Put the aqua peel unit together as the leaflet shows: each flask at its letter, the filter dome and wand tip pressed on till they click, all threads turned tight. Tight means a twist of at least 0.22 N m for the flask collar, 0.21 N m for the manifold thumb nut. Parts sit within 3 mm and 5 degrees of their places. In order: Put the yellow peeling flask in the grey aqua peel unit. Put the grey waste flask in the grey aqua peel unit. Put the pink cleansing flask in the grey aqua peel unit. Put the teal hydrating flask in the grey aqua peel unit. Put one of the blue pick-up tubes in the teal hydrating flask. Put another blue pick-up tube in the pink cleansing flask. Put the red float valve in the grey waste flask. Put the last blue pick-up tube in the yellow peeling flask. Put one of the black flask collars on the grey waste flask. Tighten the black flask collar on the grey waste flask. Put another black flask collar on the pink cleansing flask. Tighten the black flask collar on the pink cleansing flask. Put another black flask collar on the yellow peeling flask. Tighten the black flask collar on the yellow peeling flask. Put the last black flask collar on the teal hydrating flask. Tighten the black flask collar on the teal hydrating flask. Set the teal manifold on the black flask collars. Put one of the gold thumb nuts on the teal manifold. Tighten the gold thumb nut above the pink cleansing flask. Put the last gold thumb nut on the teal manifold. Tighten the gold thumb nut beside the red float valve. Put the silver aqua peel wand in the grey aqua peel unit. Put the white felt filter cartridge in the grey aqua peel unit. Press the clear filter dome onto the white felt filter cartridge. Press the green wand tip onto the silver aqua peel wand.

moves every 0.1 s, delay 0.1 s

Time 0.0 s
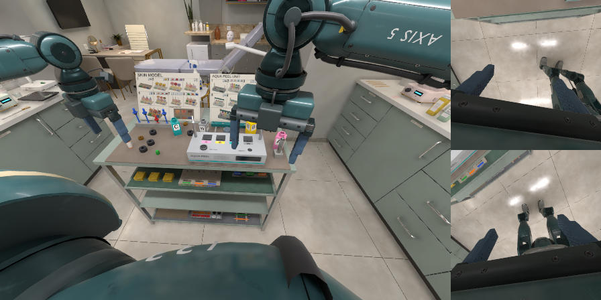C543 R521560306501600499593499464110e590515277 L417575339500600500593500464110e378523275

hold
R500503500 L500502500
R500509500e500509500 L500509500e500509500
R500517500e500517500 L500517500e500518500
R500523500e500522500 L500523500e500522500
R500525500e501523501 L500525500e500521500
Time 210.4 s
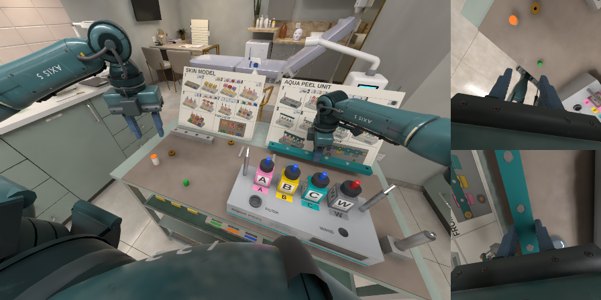C543 R587605348517598494464501407032e597541279 L449570334498600499599502515049e387538299

R474461470
R473463468500500499500e512475487
R472465466e509476488
R471466465e506477489
R471467465
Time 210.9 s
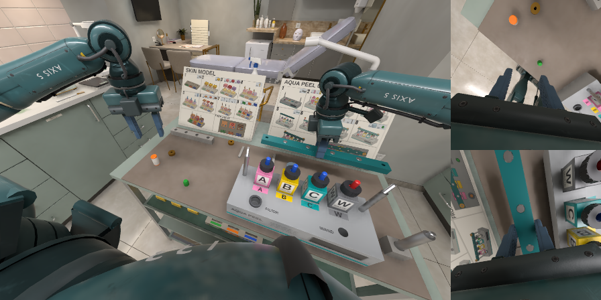C543 R575587334518598494464501407032e604527272 L449570334498600499599502515049e387538299

R470468465498500500500 L500500500
R471470464
R472474467
R481490477
R490505488
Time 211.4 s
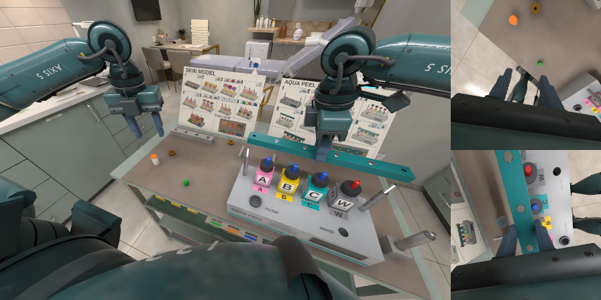C543 R559569313519598493464500407032e605517268 L449570334498600499599502515049e387538299

R496508496
hold
hold
hold
hold
R500501500
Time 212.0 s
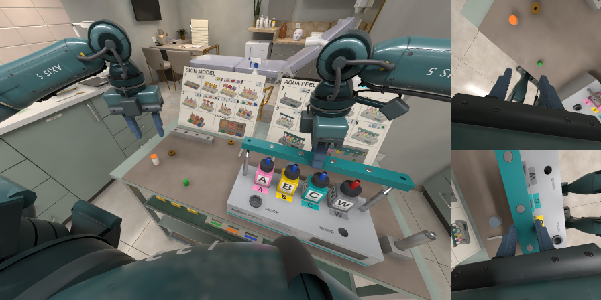C543 R556571310519598492464499407032e605518268 L449570334498600499599502515049e387538299

R500502500
R500504500
R500505500
R500505499
R500505499
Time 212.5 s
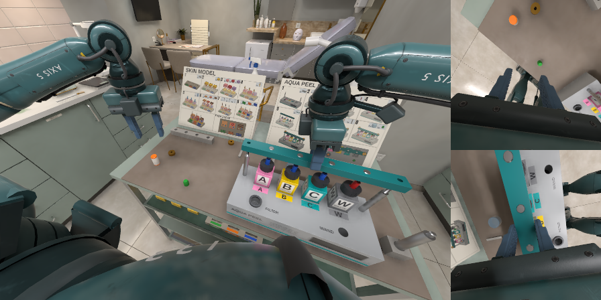C543 R556573310519598492464499407032e605519268 L449570334498600499599502515049e387538299

R500504500
hold
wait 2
R500500500
R499501500
R499503500
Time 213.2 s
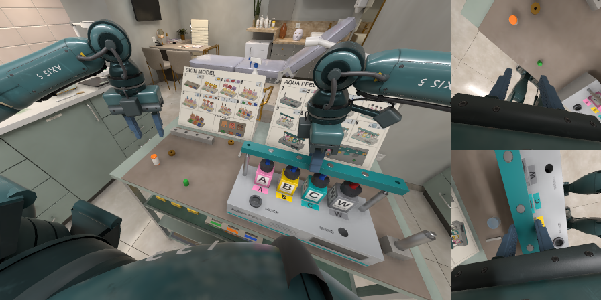C543 R556574310519598492464499407032e606519268 L449570334498600499599502515049e387538299

R500504500
R500505500
R500505500
R500505500
R500505500
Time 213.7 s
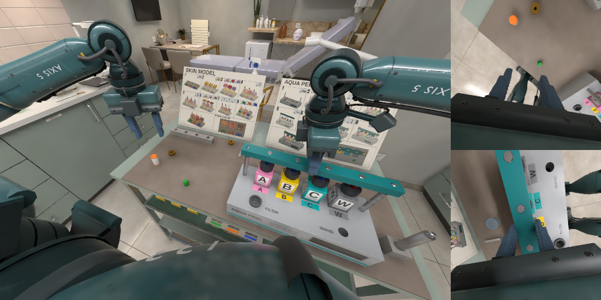C543 R556577310519598492464499407032e606521269 L449570334498600499599502515049e387538299

R500505500
R500505500
R500505500
R499504500
hold
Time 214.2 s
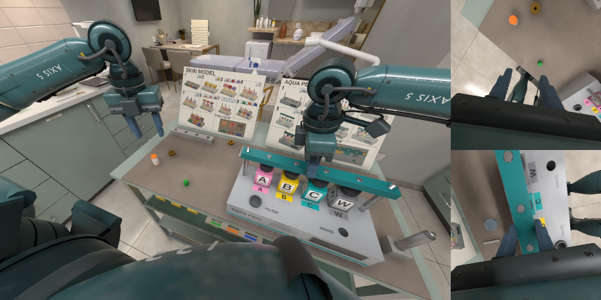C543 R556580310519598492464499407032e606522269 L449570334498600499599502515049e387538299

R500499500
hold
hold
hold
hold
hold
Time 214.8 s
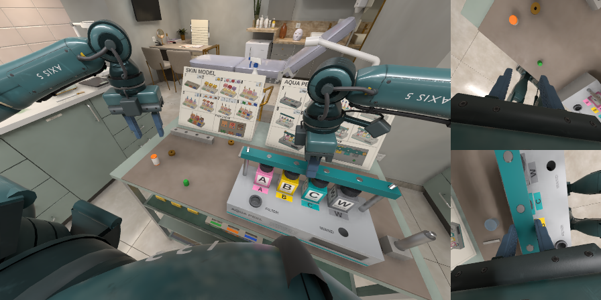C543 R556580310519598492464499407032e606522269 L449570334498600499599502515049e387538299

R499500500500500500511
hold
R500500500
hold
R500495500500501500500 L499504503500495500500
R500486499501502501500 L498511509500486500500
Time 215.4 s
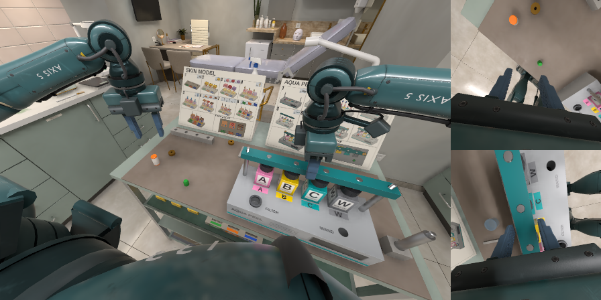C543 R556580310519598492464499407043e606522269 L449570334498600499599502515049e387538299

R505475496501505501500 L497521518500473500500
R514466489501510502500 L495531527500460500500
R525467482501513503500 L494539532501452500500
R536476475502514504500 L494541534501448500500
R542488470502514504500 L494541534501447500500
